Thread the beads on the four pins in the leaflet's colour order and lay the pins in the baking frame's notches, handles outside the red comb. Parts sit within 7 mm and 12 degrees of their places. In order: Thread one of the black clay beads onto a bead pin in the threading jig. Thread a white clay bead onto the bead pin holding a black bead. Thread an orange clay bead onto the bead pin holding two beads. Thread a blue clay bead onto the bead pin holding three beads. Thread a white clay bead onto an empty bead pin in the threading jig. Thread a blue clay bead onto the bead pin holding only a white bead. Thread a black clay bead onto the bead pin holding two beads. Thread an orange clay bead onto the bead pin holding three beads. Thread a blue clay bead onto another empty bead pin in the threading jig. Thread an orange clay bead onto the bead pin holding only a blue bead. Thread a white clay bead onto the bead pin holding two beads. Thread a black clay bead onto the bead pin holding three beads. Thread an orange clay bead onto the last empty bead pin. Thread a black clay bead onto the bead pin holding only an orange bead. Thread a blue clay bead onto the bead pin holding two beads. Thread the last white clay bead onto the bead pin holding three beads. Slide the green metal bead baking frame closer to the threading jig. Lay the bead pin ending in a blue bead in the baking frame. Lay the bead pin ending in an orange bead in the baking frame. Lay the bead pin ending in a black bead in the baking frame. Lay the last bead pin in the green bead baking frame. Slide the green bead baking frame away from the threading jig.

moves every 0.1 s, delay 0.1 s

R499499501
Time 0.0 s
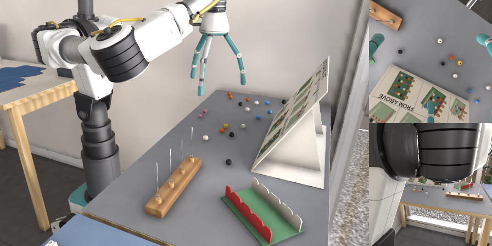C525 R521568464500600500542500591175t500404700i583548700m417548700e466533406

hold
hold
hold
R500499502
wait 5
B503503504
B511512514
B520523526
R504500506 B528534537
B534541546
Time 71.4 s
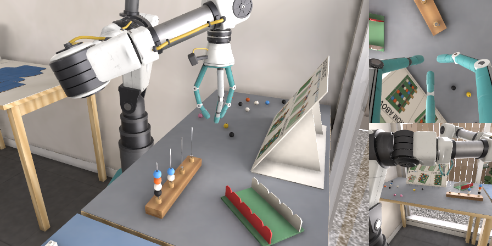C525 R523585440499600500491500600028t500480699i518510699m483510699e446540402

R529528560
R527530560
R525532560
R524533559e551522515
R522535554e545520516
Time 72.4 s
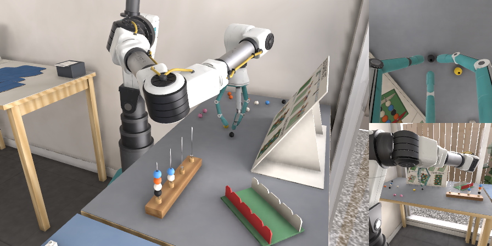C525 R541610479499600500491500600028t500480699i518510699m483510699e489559411

hold
hold
hold
R499503501500500499500
R499507502
R499513502
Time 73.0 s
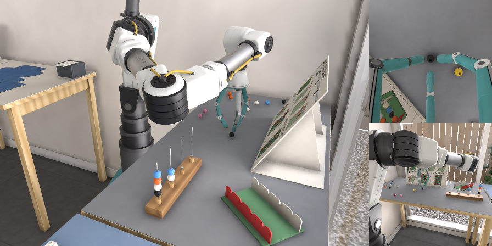C525 R541612479500600500491500600028t500480699i518510699m483510699e489560411

R500517501
R500517501
R499514501
R499508501
hold
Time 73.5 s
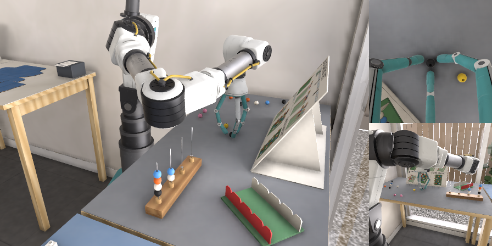C525 R541618480500600500491500600028t500480699i518510699m483510699e487562411

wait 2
Rt500502500i498499500m502499500
Rt500504500i496498500m504498500
Rt500504500i496498500
Rt500504500i496498500m504498500
Rt500504500i496498500m503498500
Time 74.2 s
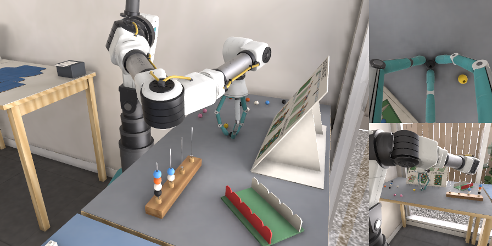C525 R541619480500600500491500600020t500483699i515508699m486508699e487562411

Rt500504500i496498500m503498500
Rt500500501i499500500m500499500
Rt500504499i494497498m505497498
Rt500508497i489494496m511494496
Rt500511495i486492494m514493494
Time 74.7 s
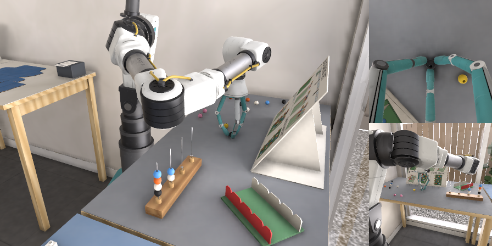C525 R541619480500600500491500600015t500486700i512507700m488507699e487562411

Rt500510496
R499498501i487491494m513493495
R499495501t500508497
R499489500m513494495
R498481498
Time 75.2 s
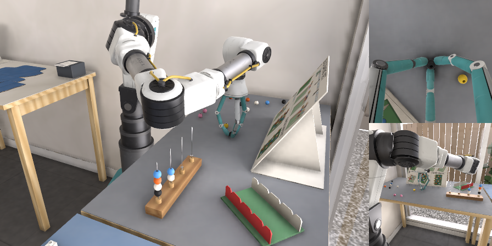C525 R541619479500600500491500600013t500488698i512507699m489506699e487562411

R493471489
R488463478
R481461464
R476463455
R474466449
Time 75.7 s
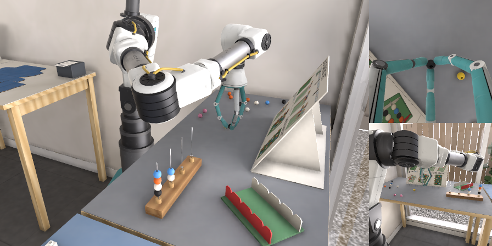C525 R538608473501600500491500600013t500487698i512506699m489506699e481557408

R473467447
R473468446
R473468446
R472468446
R471469446
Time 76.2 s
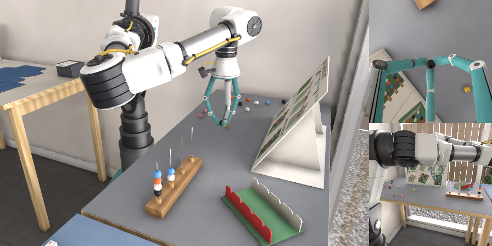C525 R528594451501600501491499600013t500488698i512506699m489506699e457545402

R468472446
R466475447
R463479447e441476512
R460482448e442480515
R457486449499500500500
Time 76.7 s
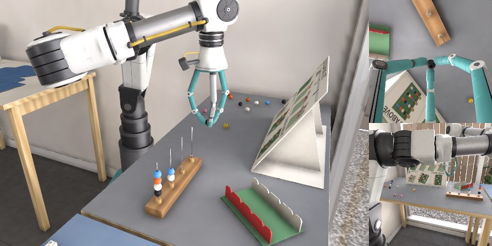C525 R515583428501600501491499600013t500488698i512506699m489506699e432534404

R455489450
R456493454i486492494m513495496
R459496460
R468498470499500501500
R477498480
